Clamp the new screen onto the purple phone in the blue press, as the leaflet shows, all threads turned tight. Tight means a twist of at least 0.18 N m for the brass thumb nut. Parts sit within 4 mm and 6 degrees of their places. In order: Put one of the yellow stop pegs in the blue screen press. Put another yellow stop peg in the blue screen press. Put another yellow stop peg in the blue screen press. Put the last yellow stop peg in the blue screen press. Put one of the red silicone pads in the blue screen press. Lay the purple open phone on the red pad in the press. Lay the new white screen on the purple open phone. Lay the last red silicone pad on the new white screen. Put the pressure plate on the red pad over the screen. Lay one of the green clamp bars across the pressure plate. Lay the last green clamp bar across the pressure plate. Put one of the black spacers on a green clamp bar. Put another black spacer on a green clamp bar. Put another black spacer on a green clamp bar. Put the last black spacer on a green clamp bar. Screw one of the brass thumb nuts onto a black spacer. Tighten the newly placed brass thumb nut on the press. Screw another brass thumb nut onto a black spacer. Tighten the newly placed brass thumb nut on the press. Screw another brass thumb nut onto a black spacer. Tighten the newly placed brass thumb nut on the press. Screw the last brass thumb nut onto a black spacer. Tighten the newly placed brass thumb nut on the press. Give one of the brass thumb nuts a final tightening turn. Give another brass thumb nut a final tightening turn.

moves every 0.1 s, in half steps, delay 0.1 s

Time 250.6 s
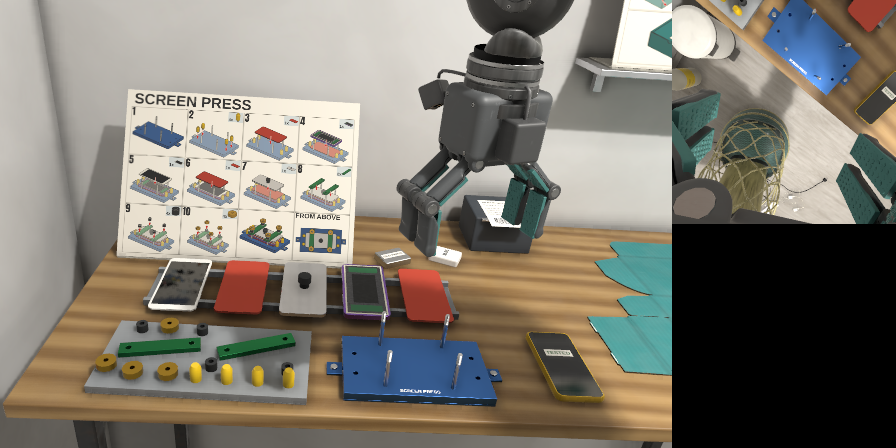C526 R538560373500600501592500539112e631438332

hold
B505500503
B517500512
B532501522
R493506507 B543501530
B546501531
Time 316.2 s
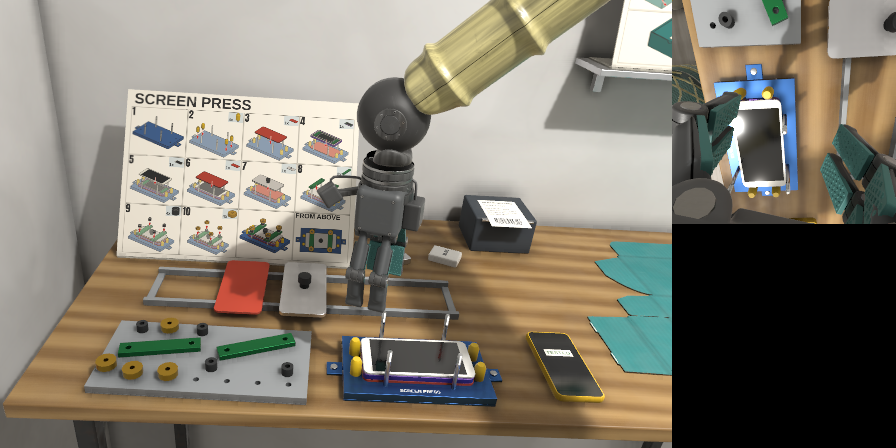C526 R519599413500600500539500592086e606464387

R411500560502560500500
R411502560502560500500
R411502558502560500500e411532497
R413502558502558500500
R413504558502558500500
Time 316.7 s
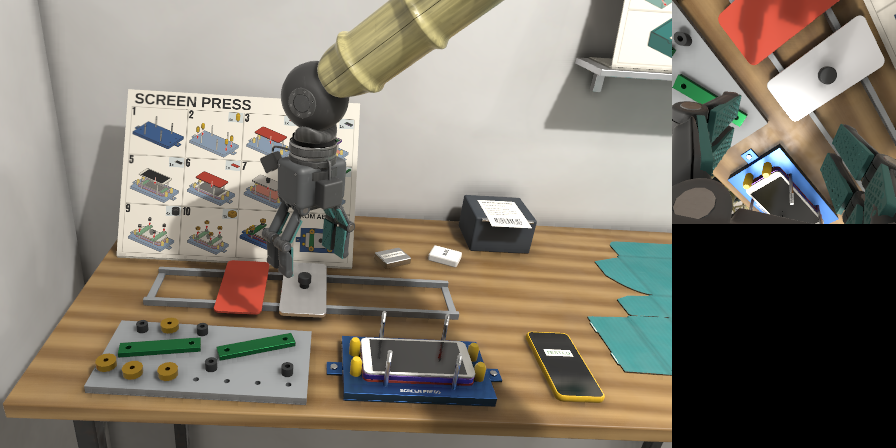C526 R495599429500600500582500557086e581470387

R413512558502560500500
R420528551502558500500
R436544544502548500500e429562502
R459554529502530500500e452558508
R479554517502516500500
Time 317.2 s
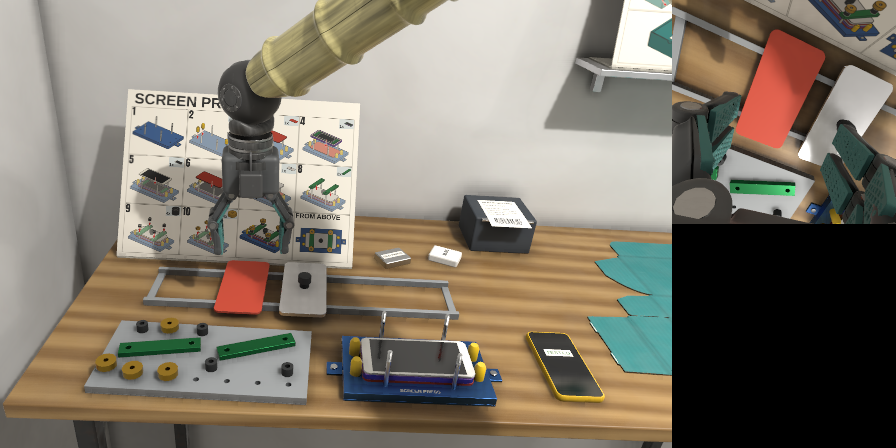C526 R474604443500600499600500509086e558484386

R493542507
R498528502
R500514500
R502506500
hold
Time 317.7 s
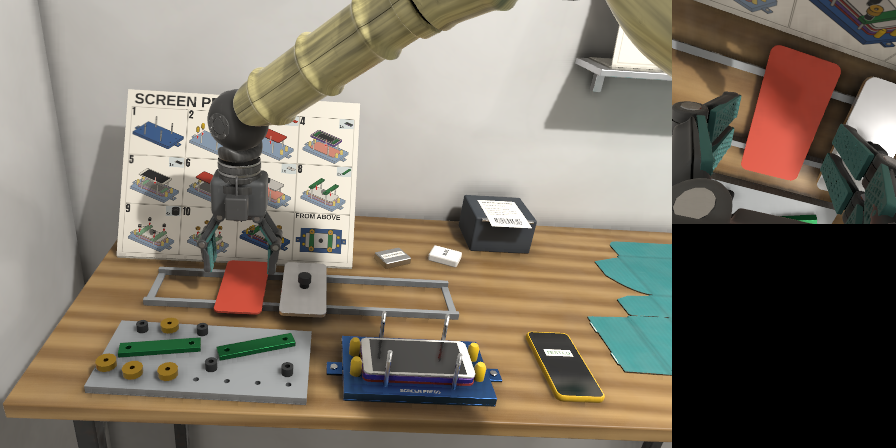C526 R470614446500600500600500502086e553492388

hold
hold
R500514498500502500500
R503528496
R503536494
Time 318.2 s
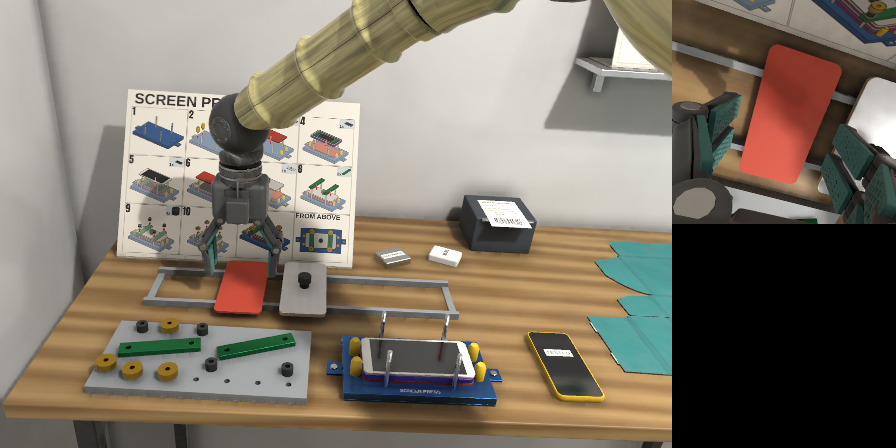C526 R471616445500600500600500501086e553493388

R503532496
R500524498
R500512500
R500504500
hold
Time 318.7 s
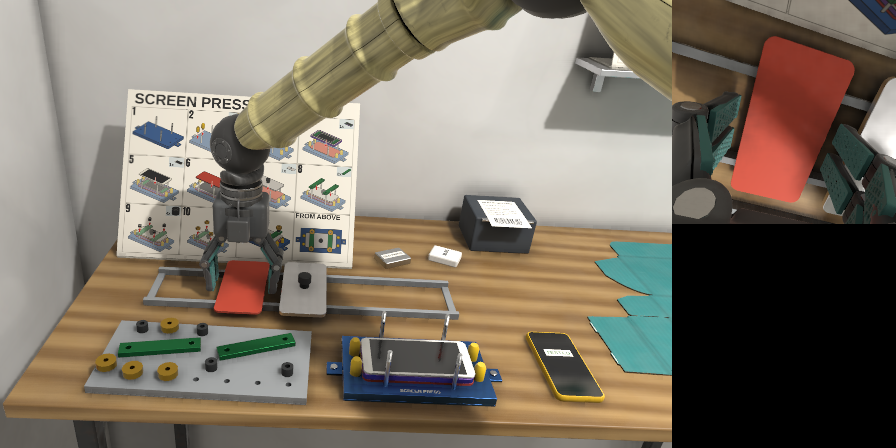C526 R471623445500600500600500501086e552496389

R500500500500502500479
hold
hold
hold
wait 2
R500486498500500500490
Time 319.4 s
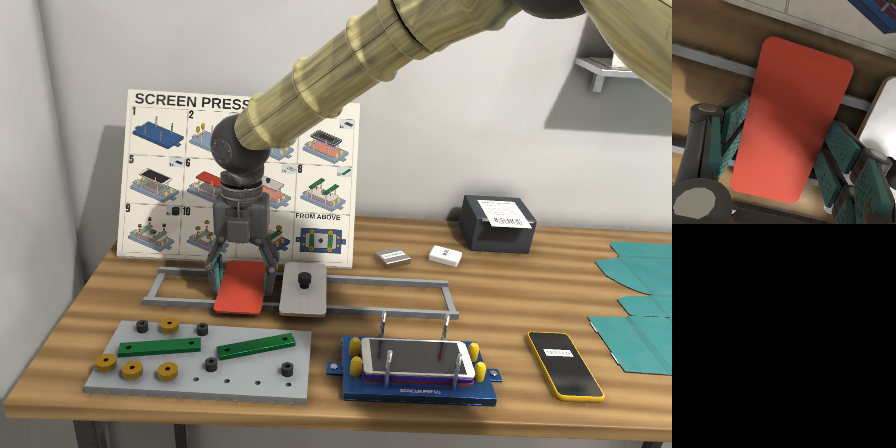C526 R471623445500600500600500500073e552496389

R503470496500498500500
R514444490500492500500e529458497
R527426482500482500500
R550430468500464500500
R569450453498446500500
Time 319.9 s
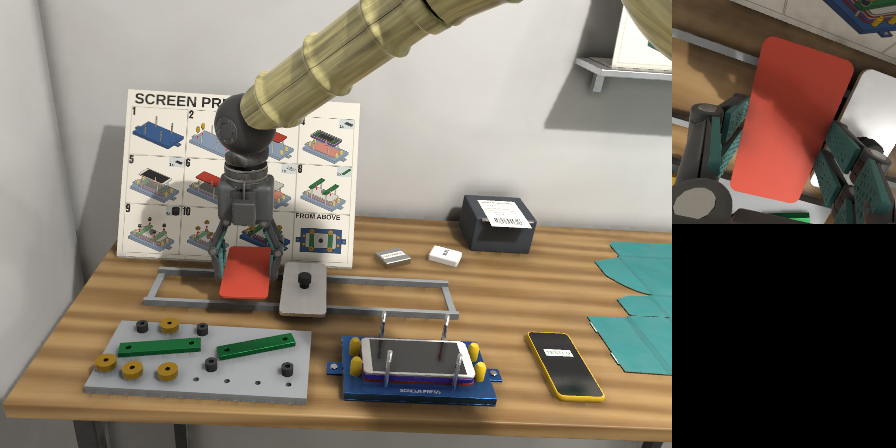C526 R474612443500600501600500507073e557488388

R582474445498438500500
R587490444498438500500e592456509
R587498442498438500500e591466511
R587498440498438500500e590470509
R587498440498438500500e588472507
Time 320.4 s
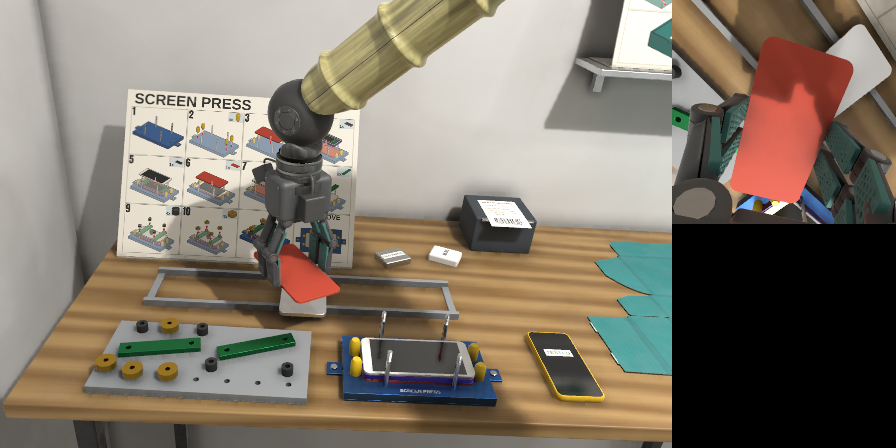C526 R495606429500600501582500558073e579473388

R587500440498436500500e588478507
R587500442498436500500e590482505
R587500442498438500500e591486503
R585498443498442500500e587490501
R578498448500446500500e579492499
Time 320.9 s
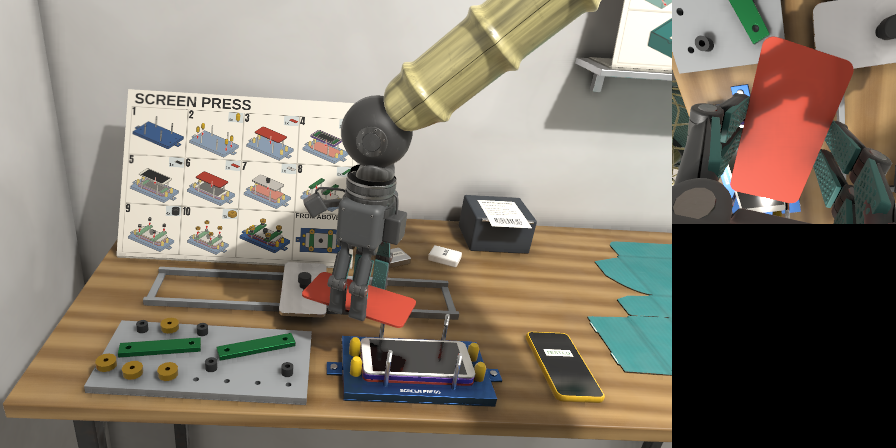C526 R518606413499600500536500593073e603466389

R566500456500454498500e565496499
R553502464498466498500
R537502474498482498500
R523502484498492500500
R512504492
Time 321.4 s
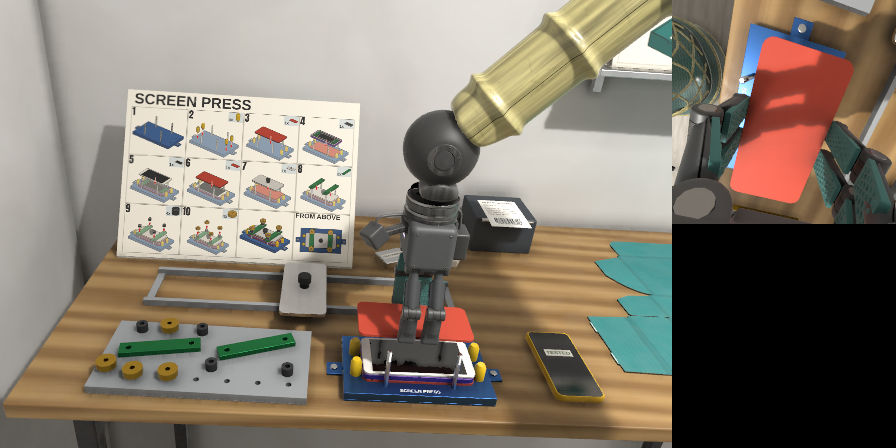C526 R535606402499600500500500600073e619464388

R505504497
hold
R500500498
hold
hold
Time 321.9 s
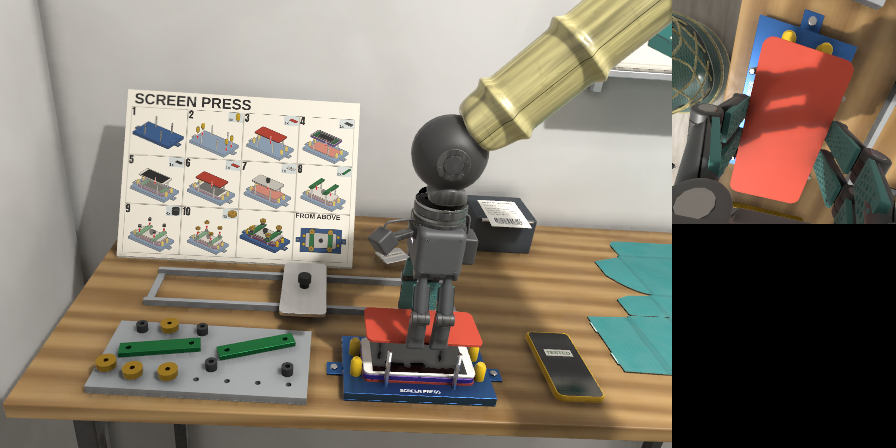C526 R536607401499600499499501600073e621465388

R498506500
R498514500
R500524500
R500532500
R500536500502500500500
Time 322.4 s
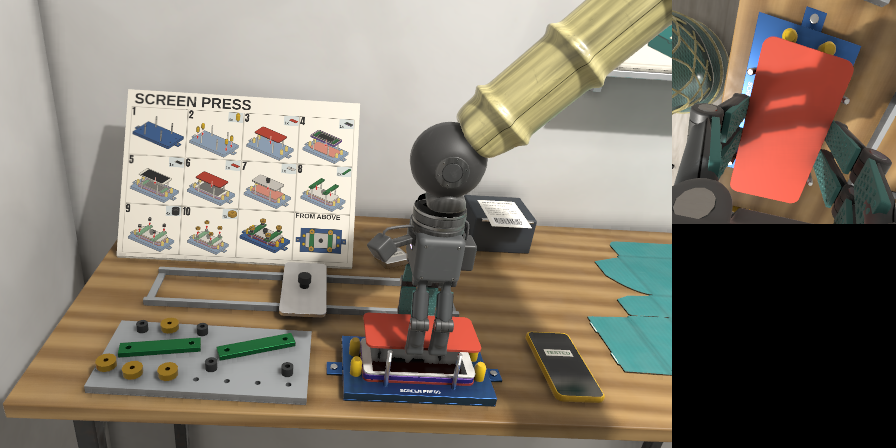C526 R536610401500600499499501600073e619466389

R500536500e480516513
R498528498e486516512
R500518500e491510507
R500512500e491506503
R500510498e493506503
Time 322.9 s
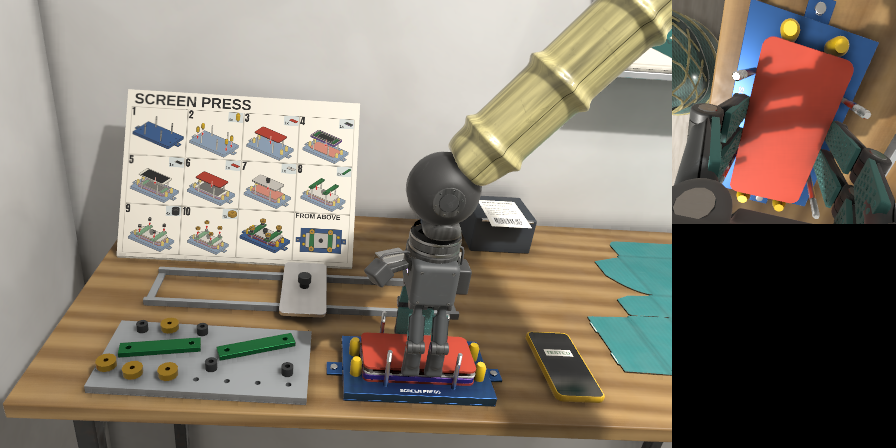C526 R536618402500600500499500600073e614469392

Re496502501
R498504500
hold
hold
R500500500500500500500
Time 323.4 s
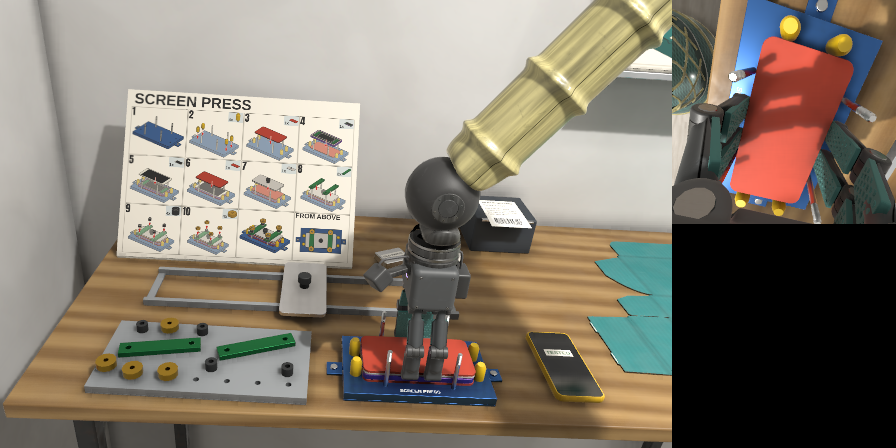C526 R536619401500600501499499600073e612469392

hold
hold
hold
R498500500500500500510
hold
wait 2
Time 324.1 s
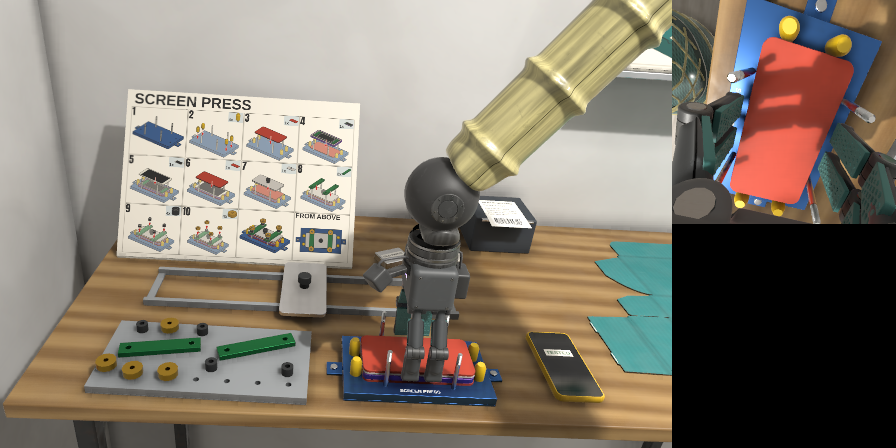C526 R536619402500600501499499600083e612469392

hold
R500488498498500502500
R500472500
R495444505500502500500
R488420512500508500503e536472478
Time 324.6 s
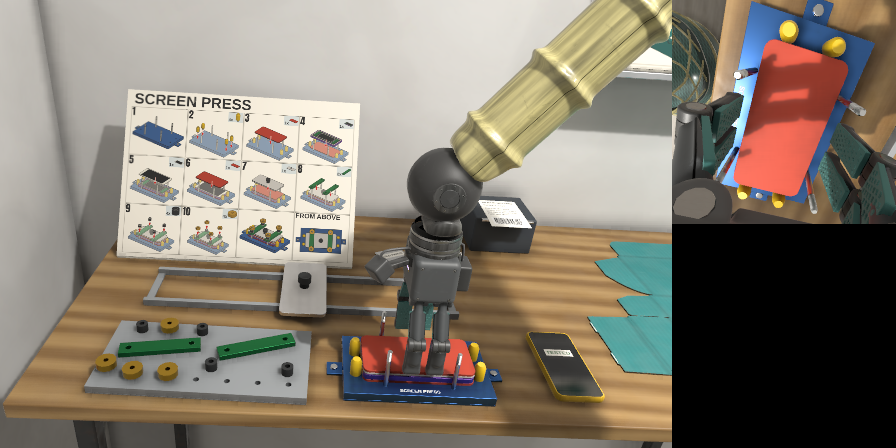C526 R536615402499600500499500600083e615468391

R463436536500534500500e502482486
R438472565500564498500e446496497
R423498582498584498500
R419502586500588498500
R423500582502590498500e403512498
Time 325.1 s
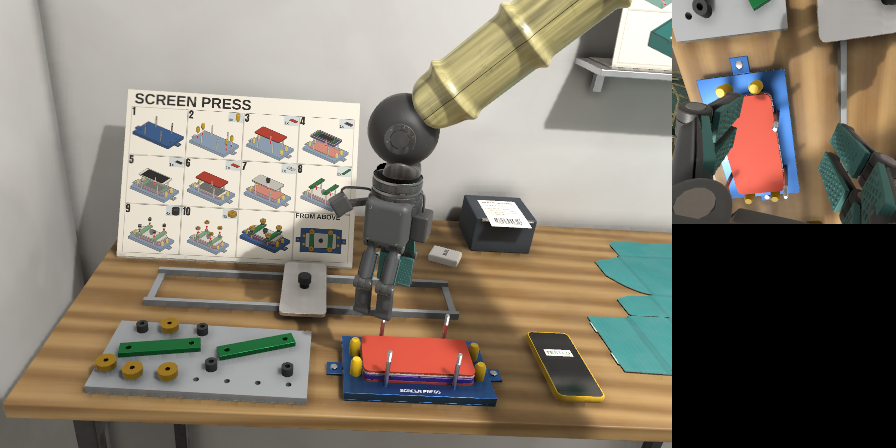C526 R523604416500600499548501588085e609465388

R423498582502590500500
R423506582502590500500
R425510583502588498500
R433518570502576498500e415538500
R446528556502562500500e432544505
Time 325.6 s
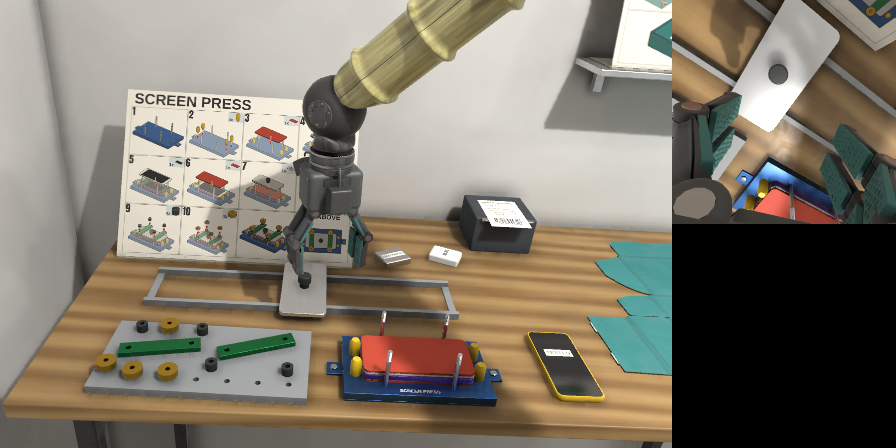C526 R502605438501600499597499525086e582471388

R467534537502540500500e452538506
R485534520
R495524507
R498514502502500500500
hold
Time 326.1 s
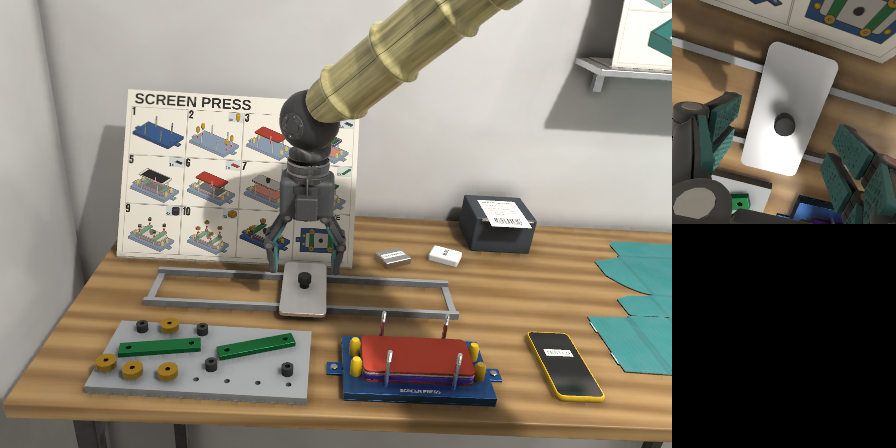C526 R496613445501600499600499501086e571480390

R500502498
hold
hold
R500514500
R500530500
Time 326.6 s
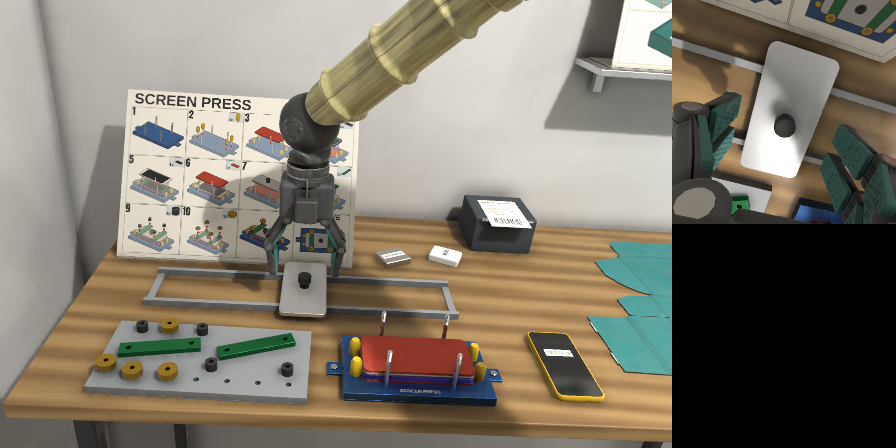C526 R496613445501600500600499501086e570480390

R502540500
R502536500
R502526500
R500514500
hold
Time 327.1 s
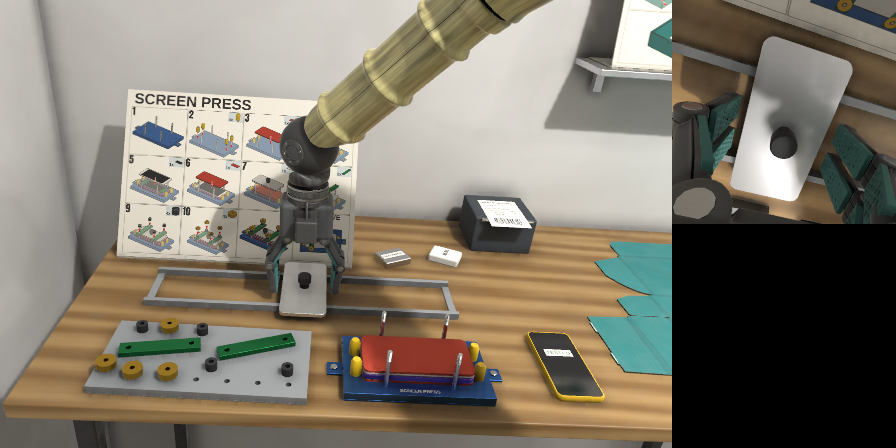C526 R496622445501600500600499501086e568485392

hold
R500500500500500500479
hold
hold
hold
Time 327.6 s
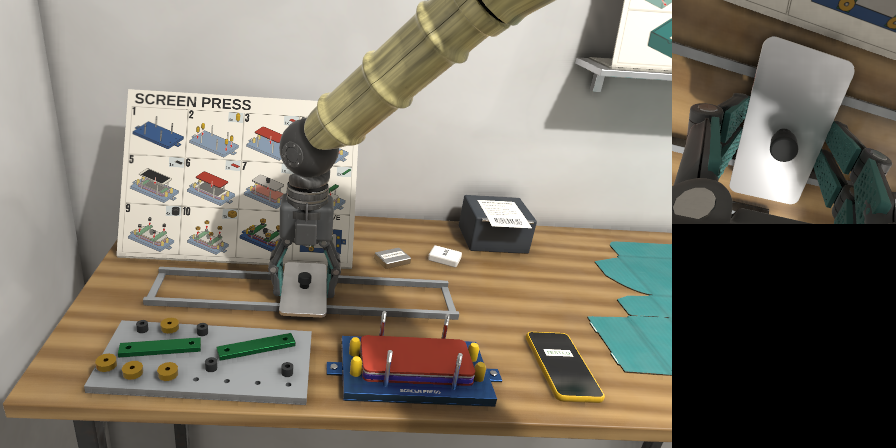C526 R496623445501600500600499501073e568486392

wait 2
R500484498
R503466496500498500500
R511440486500486500500e534458490
R525422472500470502500
R544430453500446502500
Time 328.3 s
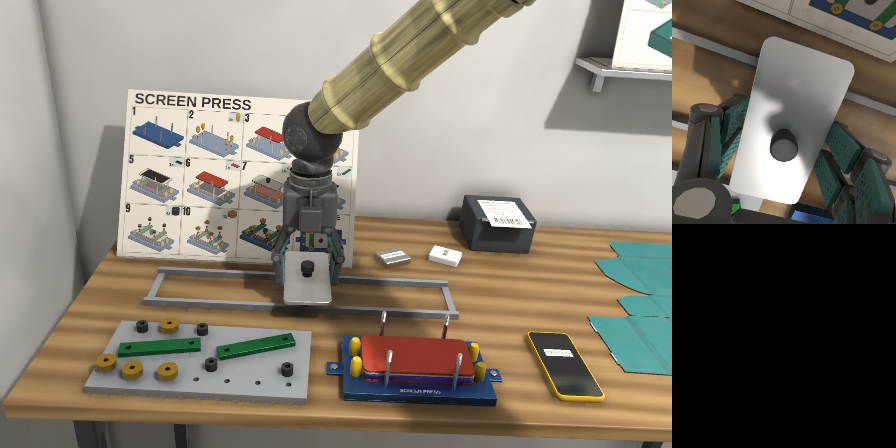C526 R498614443501600500600499508073e571481390

R560452435500426500500
R568476424498418500500e593462500
R570490421498416500500e596474506
R572498421498418500500e592482505
R572498421498418500500
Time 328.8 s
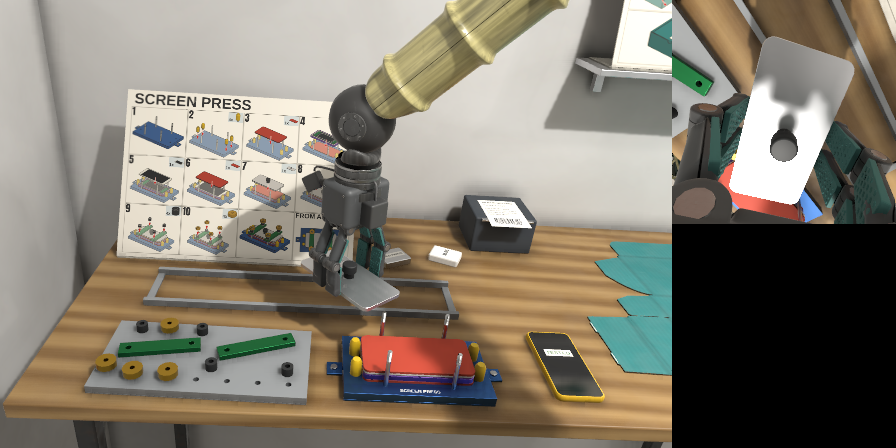C526 R515605425500600501571500570073e593468388

R570498421498418500500
R568498424498422500500
R558498435498434500500e575500502
R547500447498448500500
R535500463498468500500
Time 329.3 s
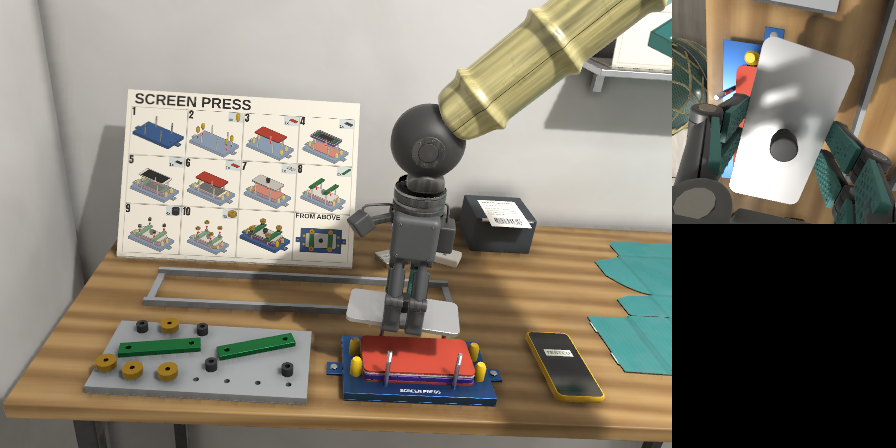C526 R532605406499600500510500599073e615464388

R522502475498486500500
R511504486
R503504494500498500500
R500502498
hold
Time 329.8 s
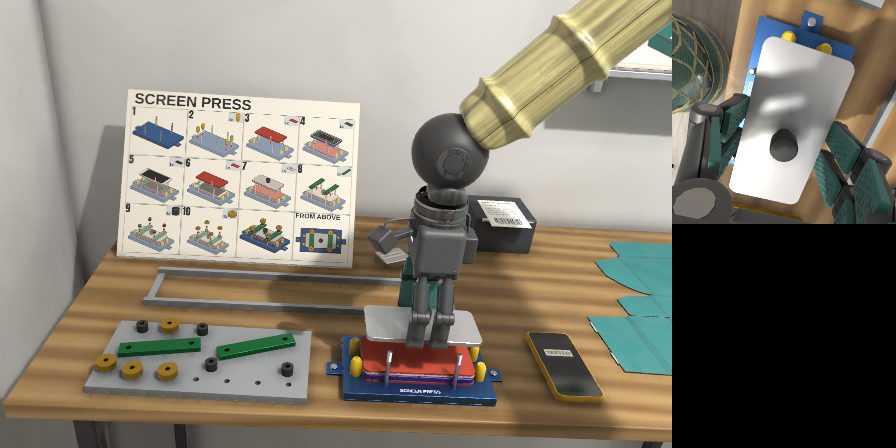C526 R536606402499600500499500600073e621464388

hold
hold
R500504500
R500510500
R500518498
R500526498
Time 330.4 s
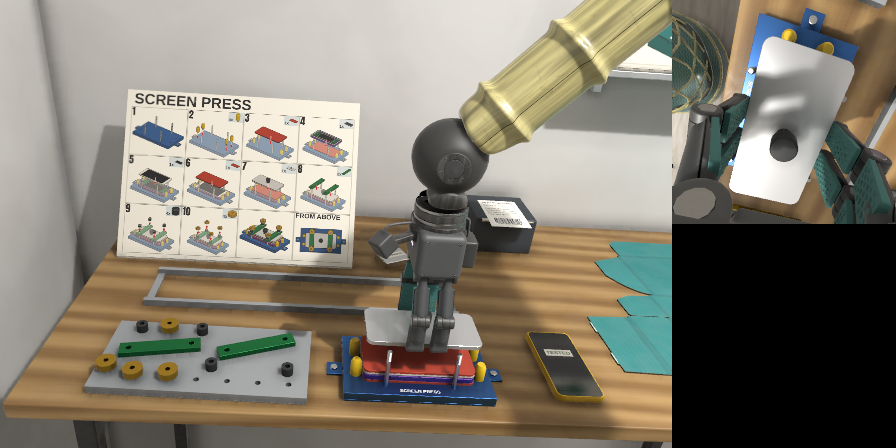C526 R536608402499600500499500600073e620465388

R500532500e482516513
R500534500e481518515
R500528500e484514511
R500518498e487510506
R500510498e491506503
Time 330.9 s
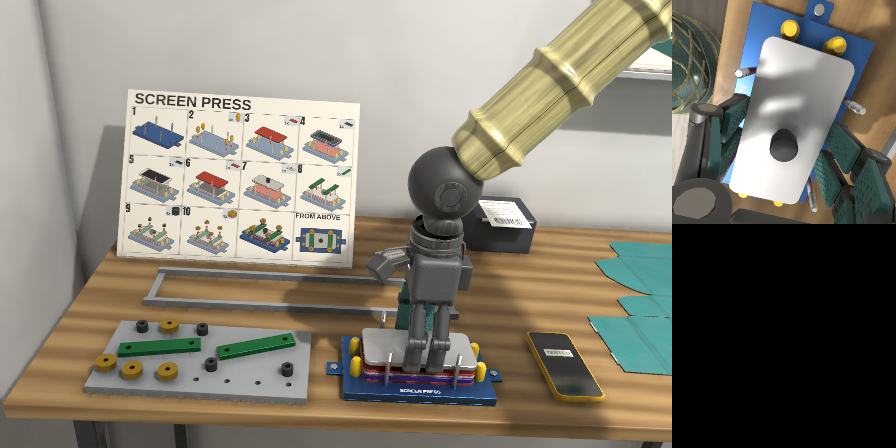C526 R536616402499600499499501600073e615468391

R500508498e491506503
R498504500e496504501
hold
R500502500
hold
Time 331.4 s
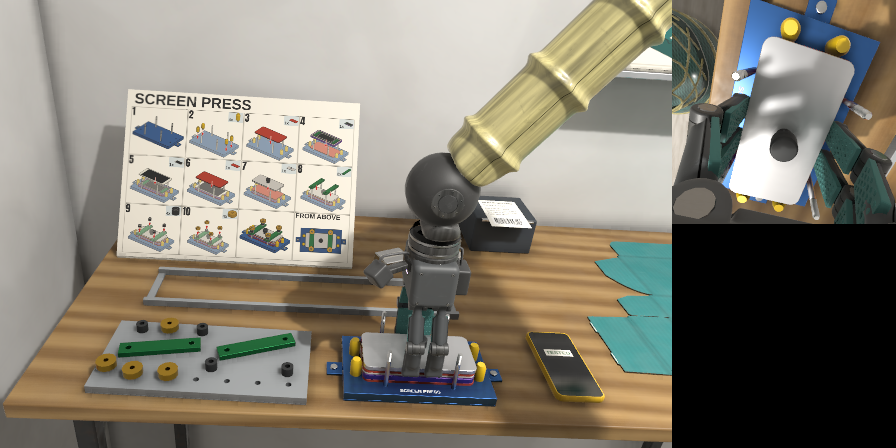C526 R536618401500600500499500600073e613469391

R500498500500500500500
hold
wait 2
R498500500500500500510
hold
hold
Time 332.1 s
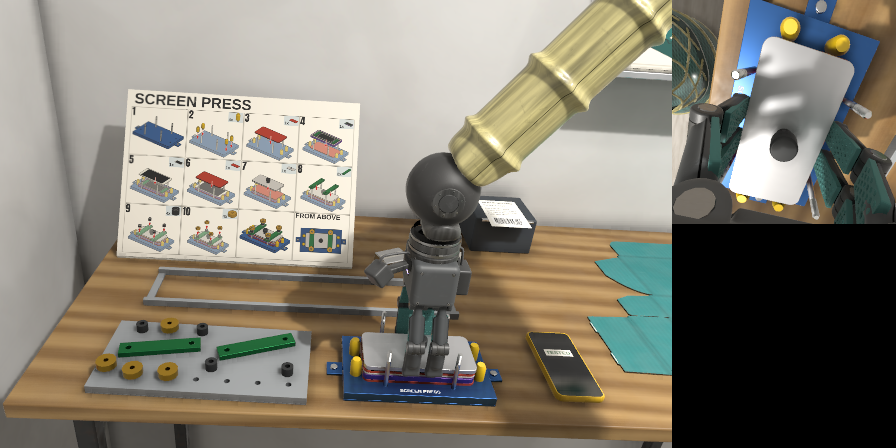C526 R536618402500600500499500600074e613469391

hold
R500498498
R500490498
R500476500
R496448501
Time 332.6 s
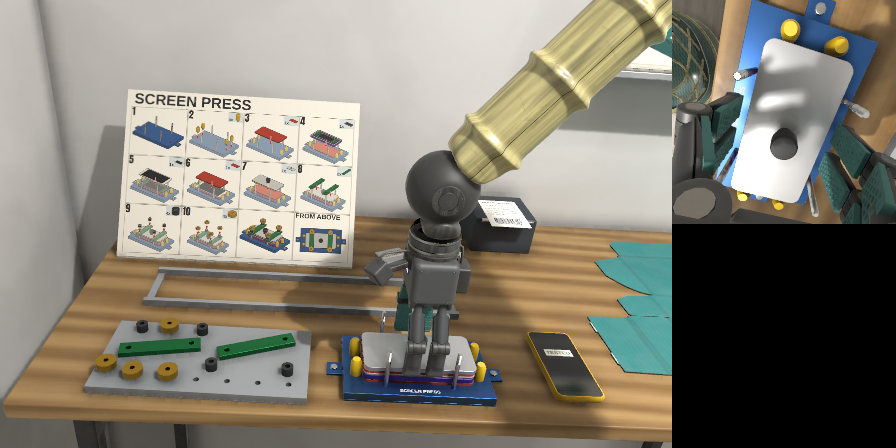C526 R536616401500600500499500600083e614468391

R488424500e540474480
R461420502500494500500e521482485
R430434506500486500460e485492495
R407462511498482500460
R397486509498482500460
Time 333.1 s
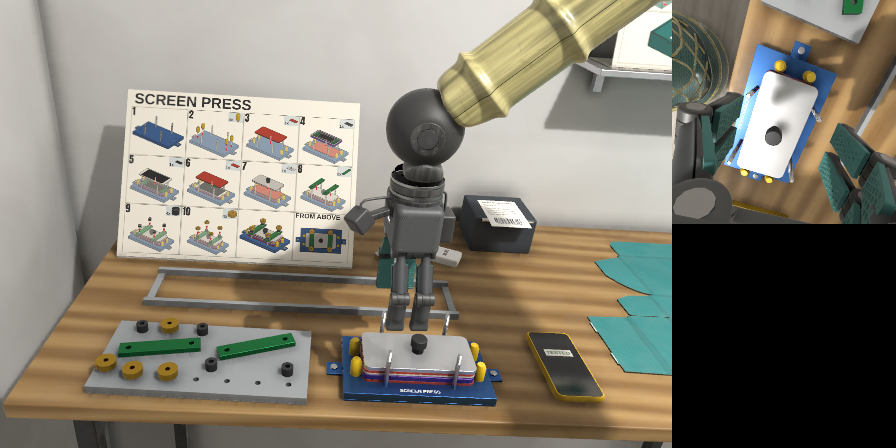C526 R526599403500600500492500600077e618464388

R395498509500482500468
R395500509502482500500
R393502510502482502500e421536513
R393508510500482502500e424542516
R405524510500482500500e424546516
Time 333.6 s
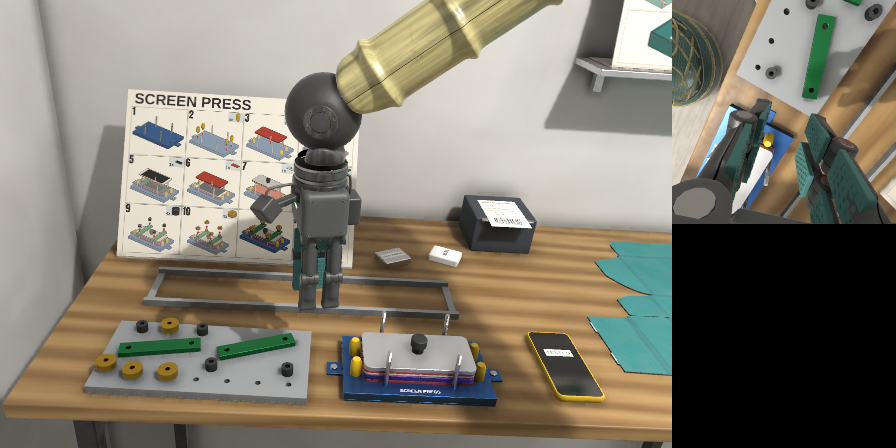C526 R498598405500600500476500597036e597470391

R417544508502482502500
R440558504502486502500
R465560502
R486550502
R496536499
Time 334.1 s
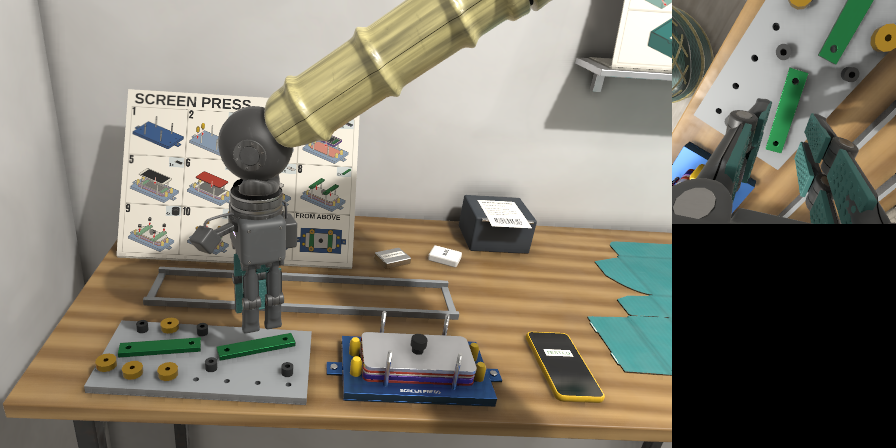C526 R481611407501600500465500594036e579482394

R500520500500498500500
R502512500500498500500
hold
hold
hold
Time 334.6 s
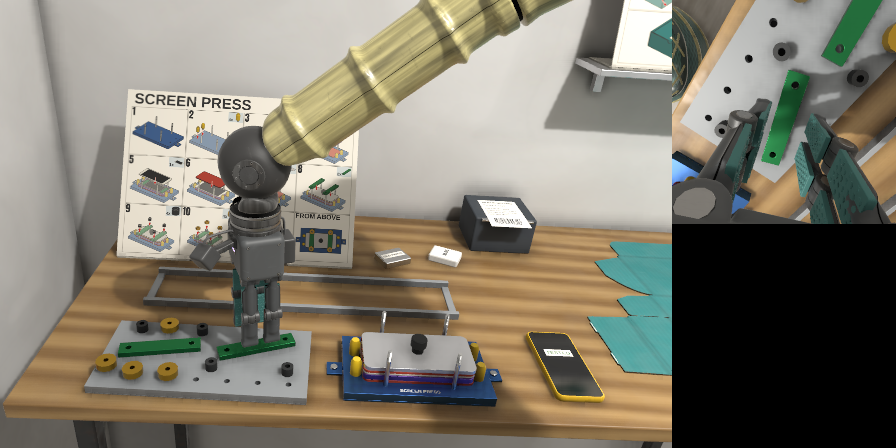C526 R481615407500600500464500593036e576485395

hold
R500512498
R500522498e495516505
R500528500e495518507
R500524500e493514505
R500518498e493508503
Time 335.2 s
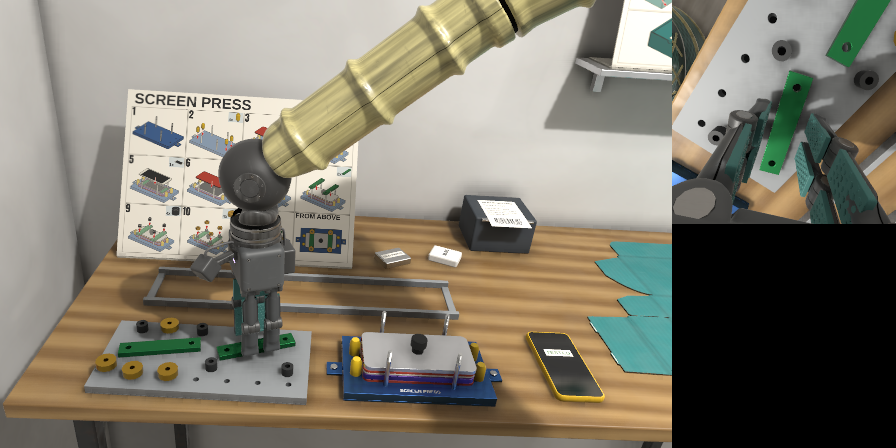C526 R481619407500600500464500593036e575488396

R500512498e496506501
Re498502500
hold
R498500500500500500475
hold
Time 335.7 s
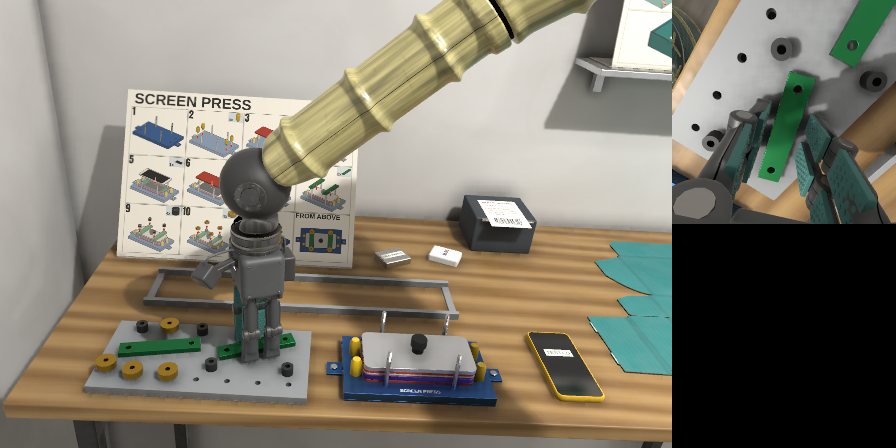C526 R481622407500600500464500593035e574489396

R500500498
hold
hold
hold
R500484500
R502468500500504500500
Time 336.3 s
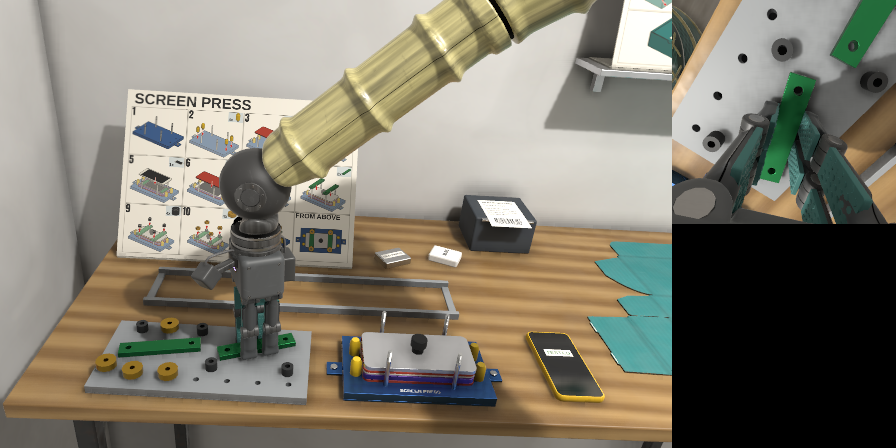C526 R481622407500600500464500593021e574489396

R512446498500518500500
R525432496500536500500e532446481
R539436494500560500500e533434471
R554452493500580498500e527430462
R564470493500590498500e521430457
